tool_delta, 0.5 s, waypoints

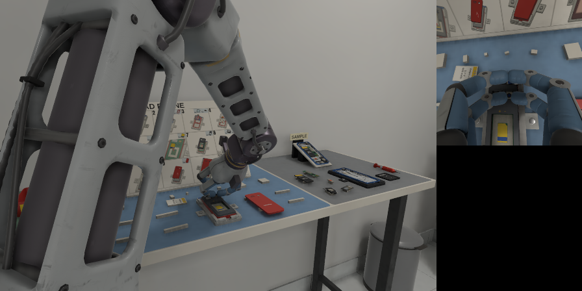R -13 286 680, -36 74 57, 90 11 41, 0, tips 18 -8 130, 18 5 130, -18 10 131, -18 -11 131. Base. Camera 323, 0 23 97, 100 0 0

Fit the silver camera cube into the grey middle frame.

R500499505489481492501t500501499i500498499m500495498r500505498 B500500500
